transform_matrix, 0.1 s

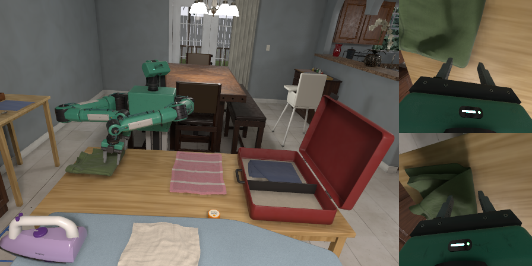R 451 -148 877, 0 -15 -99, 1 99 -15, 61. L 639 -142 883, 0 -14 -99, 1 99 -14, 62. Base. Camera 1878 300 1633, -91 3 -41, 0 100 6
right matrix: -1.000 0.008 0.001 0.451 0.008 0.989 -0.147 -0.148 -0.002 -0.147 -0.989 0.877; gripper: 0.061
left matrix: -1.000 0.009 0.001 0.639 0.009 0.991 -0.137 -0.142 -0.002 -0.137 -0.991 0.883; gripper: 0.062
base: 0.000 0.000 0.000

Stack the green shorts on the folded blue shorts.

right matrix: -1.000 0.008 -0.001 0.451 0.008 0.989 -0.146 -0.148 -0.001 -0.146 -0.989 0.876
left matrix: -1.000 0.009 0.000 0.638 0.008 0.989 -0.147 -0.151 -0.001 -0.147 -0.989 0.874
